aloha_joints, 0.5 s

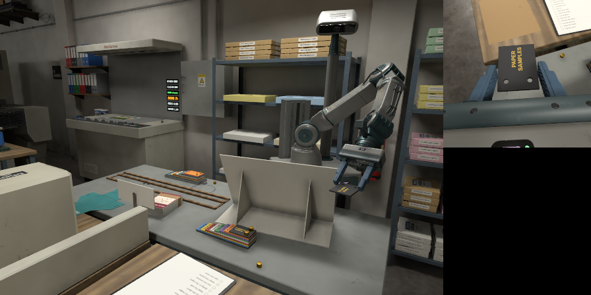R joints -58 48 -73 115 14 12 -136, 619 -90 267, 51 -60 -61, -76 -65 0, 57. Torso joints 614. Base. Camera 1346 -495 539, -97 7 -23, 7 100 1
[-1.016, 0.831, -1.270, 2.001, 0.252, 0.211, -2.365, 0.52, 0.614, 0.000, 0.000, 0.000]

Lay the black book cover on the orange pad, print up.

[-0.937, 0.829, -1.478, 1.965, 0.252, 0.427, -2.359, 0.41, 0.615, 0.000, 0.000, 0.000]
